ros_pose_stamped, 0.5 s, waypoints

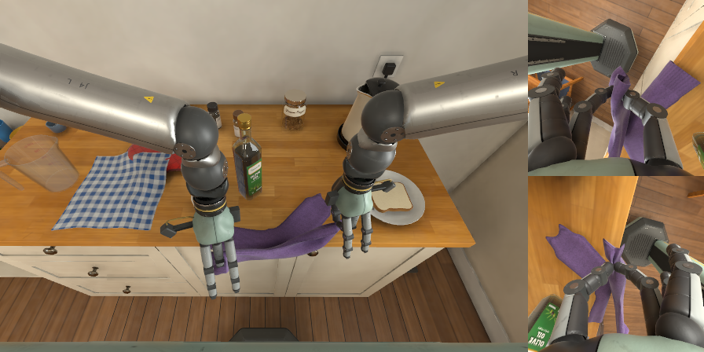R 408 -185 1009, -6 -1 -100, -95 -30 6, 0, tips 0 -12 146, 23 78 145, 0 4 147, -23 78 145. L 318 100 1010, -32 0 -95, 90 29 -31, 0, tips 0 11 146, 23 -78 145, 0 -5 148, -23 -78 145. Base. Head 0 52. Camera 131 -1 1546, 61 0 -79, 0 -100 0
right_pose: {position: {x: 0.4079, y: -0.1852, z: 1.0087}, orientation: {x: 0.805, y: -0.592, z: -0.021, w: 0.020}}
right_gripper: {position: 0.0000}
right_thumb: {thumb_x: 0.0000, thumb_y: -0.0121, thumb_z: 0.1458}
right_index: {index_x: 0.0230, index_y: 0.0777, index_z: 0.1454}
right_middle: {middle_x: 0.0000, middle_y: 0.0036, middle_z: 0.1466}
right_ring: {ring_x: -0.0230, ring_y: 0.0777, ring_z: 0.1454}
left_pose: {position: {x: 0.3184, y: 0.1003, z: 1.0099}, orientation: {x: -0.586, y: -0.793, z: 0.096, w: 0.133}}
left_gripper: {position: 0.0000}
left_thumb: {thumb_x: 0.0000, thumb_y: 0.0107, thumb_z: 0.1456}
left_index: {index_x: 0.0230, index_y: -0.0779, index_z: 0.1448}
left_middle: {middle_x: 0.0000, middle_y: -0.0048, middle_z: 0.1480}
left_ring: {ring_x: -0.0230, ring_y: -0.0781, ring_z: 0.1451}
base: {forward: 0.0000, left: 0.0000, turn_left: 0.000}
head: {pan: 0.002, tilt: 0.907}

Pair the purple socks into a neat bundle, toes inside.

right_pose: {position: {x: 0.4613, y: -0.1705, z: 0.9712}, orientation: {x: 0.806, y: -0.592, z: -0.002, w: 0.000}}
right_thumb: {thumb_x: 0.0000, thumb_y: 0.0083, thumb_z: 0.1356}
right_index: {index_x: 0.0230, index_y: 0.0777, index_z: 0.1455}
right_middle: {middle_x: 0.0000, middle_y: -0.0226, middle_z: 0.1305}
right_ring: {ring_x: -0.0230, ring_y: 0.0777, ring_z: 0.1455}
left_pose: {position: {x: 0.3693, y: 0.1191, z: 0.9727}, orientation: {x: -0.593, y: -0.801, z: 0.055, w: 0.062}}
left_thumb: {thumb_x: 0.0000, thumb_y: -0.0079, thumb_z: 0.1362}
left_index: {index_x: 0.0230, index_y: -0.0787, index_z: 0.1445}
left_middle: {middle_x: 0.0000, middle_y: 0.0253, middle_z: 0.1304}
left_ring: {ring_x: -0.0230, ring_y: -0.0778, ring_z: 0.1452}
base: {forward: 0.0002, left: -0.0004, turn_left: 0.000}
